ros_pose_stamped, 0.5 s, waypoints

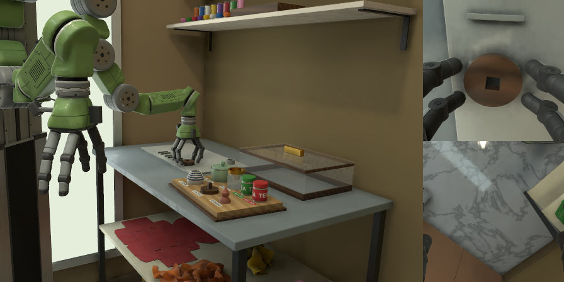R 323 -372 209, 0 0 -100, 0 100 0, 126, tips 18 -74 147, 18 74 147, -18 74 147, -18 -74 147. L 317 523 30, 0 0 -100, 73 69 0, 58, tips 19 36 146, 18 -37 146, -18 -36 146, -18 37 146. Base. Camera 706 -1048 429, -18 96 -19, 98 19 3
right_pose: {position: {x: 0.3231, y: -0.3722, z: 0.2094}, orientation: {x: 0.000, y: -1.000, z: 0.000, w: 0.001}}
right_gripper: {position: 0.1261}
right_thumb: {thumb_x: 0.0184, thumb_y: -0.0738, thumb_z: 0.1467}
right_index: {index_x: 0.0184, index_y: 0.0737, index_z: 0.1467}
right_middle: {middle_x: -0.0184, middle_y: 0.0737, middle_z: 0.1467}
right_ring: {ring_x: -0.0184, ring_y: -0.0737, ring_z: 0.1467}
left_pose: {position: {x: 0.3173, y: 0.5234, z: 0.0298}, orientation: {x: -0.396, y: -0.918, z: 0.003, w: 0.000}}
left_gripper: {position: 0.0576}
left_thumb: {thumb_x: 0.0187, thumb_y: 0.0365, thumb_z: 0.1465}
left_index: {index_x: 0.0184, index_y: -0.0372, index_z: 0.1464}
left_middle: {middle_x: -0.0184, middle_y: -0.0365, middle_z: 0.1462}
left_ring: {ring_x: -0.0184, ring_y: 0.0371, ring_z: 0.1462}
base: {forward: 0.0000, left: 0.0000, turn_left: 0.000}

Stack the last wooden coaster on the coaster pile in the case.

right_pose: {position: {x: 0.3230, y: -0.3725, z: 0.2093}, orientation: {x: 0.000, y: -1.000, z: -0.001, w: 0.001}}
left_pose: {position: {x: 0.3172, y: 0.5240, z: 0.0297}, orientation: {x: -0.396, y: -0.918, z: 0.001, w: 0.000}}
left_gripper: {position: 0.0457}
left_thumb: {thumb_x: 0.0187, thumb_y: 0.0299, thumb_z: 0.1465}
left_index: {index_x: 0.0184, index_y: -0.0308, index_z: 0.1464}
left_middle: {middle_x: -0.0184, middle_y: -0.0304, middle_z: 0.1462}
left_ring: {ring_x: -0.0184, ring_y: 0.0310, ring_z: 0.1462}
base: {forward: 0.0001, left: 0.0000, turn_left: 0.000}
